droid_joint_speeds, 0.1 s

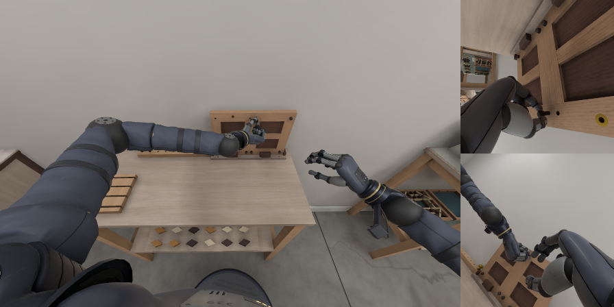R joints 10 69 -30 116 4 26 58, 477 -173 231, 47 73 -50, 27 42 87, 32, tips 15 24 124, 24 70 125, 6 70 126, -10 40 66, -22 39 60. L joints 81 31 -101 103 1 -44 -63, 667 20 239, 94 -20 27, -15 48 87, 2, tips 16 -34 124, 16 -58 126, 6 -44 67, -10 -42 60, -21 -41 54. Torso joints 766. Base. Head 12 47. Camera 128 16 617, 67 14 -73, 21 -98 0

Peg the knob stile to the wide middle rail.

[0.00, 0.00, 0.00, 0.00, 0.00, 0.00, 0.00, 0.67, 0.000, 0.000, 0.000, 0.000, 0.000, 0.000, 0.000, 0.000, 0.000, 0.000, 0.000, 0.000, 0.000, 0.000, 0.000, 0.01, -0.03, 0.00, -0.14, 0.03, 0.12, -0.02, 1.00, 0.000, 0.000, 0.000, 0.000, 0.000, 0.000, 0.000, 0.000, 0.000, 0.000, 0.000, 0.000, 0.000, 0.000, 0.000, 0.000, 0.000, 0.000, 0.00, 0.00, 0.00]
